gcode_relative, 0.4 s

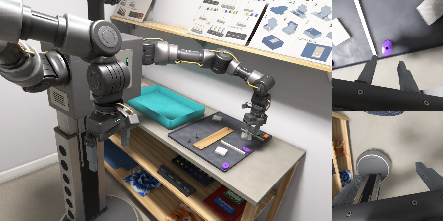R 421 -261 348, 0 0 -100, 13 -99 0, 110. L 578 554 109, 0 0 -100, 59 80 0, 41. Base. Camera 812 -592 733, -51 74 -44, 79 60 9

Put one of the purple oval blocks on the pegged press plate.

T2 G91 G1 X-1.3 Y0.4 Z-13.9
